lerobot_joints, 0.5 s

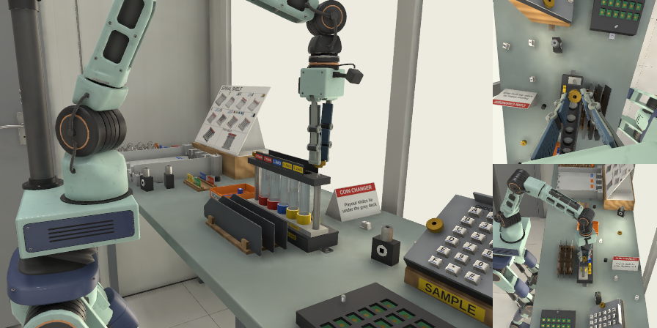R joints 44 22 27 93 -10 68 -132, 481 -192 224, 0 0 -100, -89 -46 0, 29. Torso joints 354. Base. Camera -27 -887 383, 42 88 -21, 90 -43 0
{"j1.pos": 43.8, "j2.pos": 21.6, "j3.pos": 26.8, "j4.pos": 92.5, "j5.pos": -10.1, "j6.pos": 68.5, "j7.pos": -132.2, "grip.pos": 21, "t1.pos": 354.4, "forward.pos": 0.0, "left.pos": 0.0, "turn_left.pos": 0.0}

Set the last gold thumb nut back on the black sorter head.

{"j1.pos": 43.7, "j2.pos": 22.0, "j3.pos": 26.6, "j4.pos": 93.8, "j5.pos": -10.3, "j6.pos": 66.8, "j7.pos": -131.9, "grip.pos": 0, "t1.pos": 354.4, "forward.pos": -0.2, "left.pos": 0.0, "turn_left.pos": 0.0}
